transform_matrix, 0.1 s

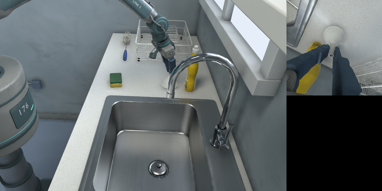R 726 334 1000, 31 15 -94, -43 90 0, 15. Camera 632 -647 1554, -3 81 -59, 100 5 2
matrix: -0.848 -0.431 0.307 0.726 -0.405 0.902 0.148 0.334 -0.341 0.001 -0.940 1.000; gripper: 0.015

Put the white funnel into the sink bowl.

matrix: -0.852 -0.424 0.307 0.725 -0.398 0.906 0.144 0.330 -0.339 0.001 -0.941 1.017; gripper: 0.010
